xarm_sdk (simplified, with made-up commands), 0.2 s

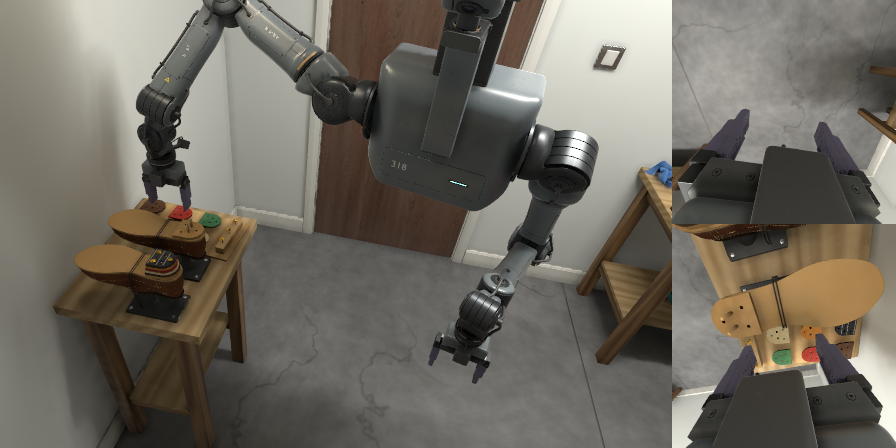R 197 -643 206, 0 0 -100, 20 -98 -1, 86. L 260 188 79, 0 0 -100, 0 -100 0, 94. Base. Camera 956 88 1014, -72 -24 -65, -39 92 9
right.set_servo_cartesian([196.8, -642.8, 206.2, -179.7, 0.2, 11.4])
right.set_gripper_position(778)
left.set_servo_cartesian([260.3, 187.7, 78.6, 180.0, 0.0, 0.0])
left.set_gripper_position(850)
base.move(0.0, 0.0, 0.0)

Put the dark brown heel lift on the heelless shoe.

right.set_servo_cartesian([174.0, -688.4, 191.2, -179.8, 0.2, 11.3])
left.set_servo_cartesian([260.1, 187.7, 78.3, 180.0, 0.0, 0.0])
base.move(-0.1, 0.0, 0.0)
